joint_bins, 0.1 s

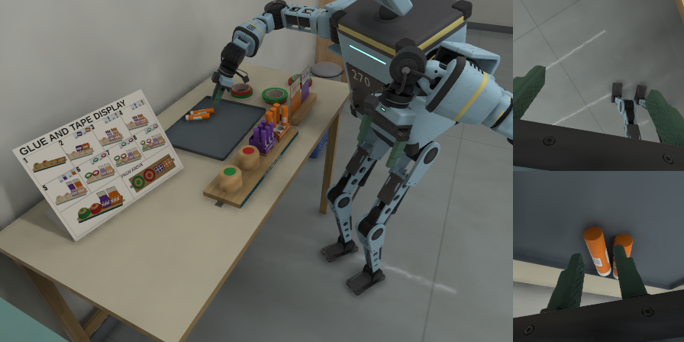R joints 100 77 -93 108 62 -61 51, 508 -458 69, 43 -11 -90, 20 98 -3, 32. L joints 125 73 -78 125 99 -102 -134, 395 341 286, 20 1 -98, -12 -99 -3, 110. Torso joints 456. Base. Camera 979 865 833, -34 -69 -64, -89 46 -3

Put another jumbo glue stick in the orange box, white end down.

128 129 128 127 130 129 127 75 128 128 128 128 128 128 128 254 128 128 128 128
